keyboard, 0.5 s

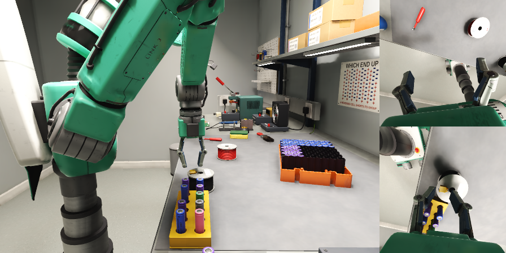R -1 244 666, 0 100 1, 99 0 10, 34. L 31 69 1076, 0 100 0, 46 0 -89, 116. Base. Camera 328, -1 20 98, 100 3 0

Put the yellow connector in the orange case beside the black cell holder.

R> d2 f8 w1 e1
